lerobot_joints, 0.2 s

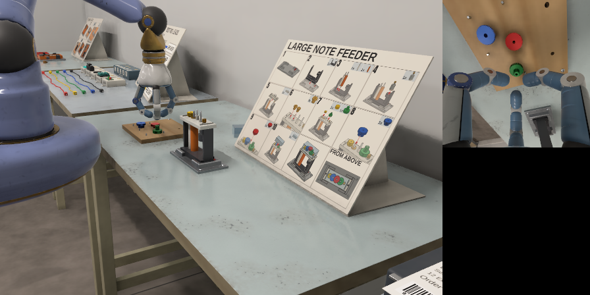R joints -78 58 -80 125 67 64 10, 408 113 54, 0 0 -100, 66 -75 0, 22, tips 0 -19 133, 17 9 132, -17 10 132. Torso joints 499. Base. Camera 10 -937 340, 47 82 -32, 87 -49 1
{"j1.pos": -78.0, "j2.pos": 57.7, "j3.pos": -79.5, "j4.pos": 125.3, "j5.pos": 67.2, "j6.pos": 64.1, "j7.pos": 9.8, "grip.pos": 16, "thumb_x.pos": 0.0, "thumb_y.pos": -19.3, "thumb_z.pos": 132.8, "index_x.pos": 16.5, "index_y.pos": 9.3, "index_z.pos": 132.3, "middle_x.pos": -16.8, "middle_y.pos": 9.5, "middle_z.pos": 132.1, "t1.pos": 498.7, "forward.pos": 0.0, "left.pos": 0.0, "turn_left.pos": 0.0}

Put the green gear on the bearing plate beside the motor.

{"j1.pos": -77.7, "j2.pos": 58.0, "j3.pos": -78.8, "j4.pos": 125.4, "j5.pos": 67.9, "j6.pos": 63.6, "j7.pos": 9.5, "grip.pos": 16, "thumb_x.pos": 0.0, "thumb_y.pos": -19.3, "thumb_z.pos": 132.9, "index_x.pos": 16.6, "index_y.pos": 9.3, "index_z.pos": 132.2, "middle_x.pos": -16.9, "middle_y.pos": 9.7, "middle_z.pos": 132.0, "t1.pos": 498.7, "forward.pos": 0.0, "left.pos": 0.0, "turn_left.pos": 0.0}
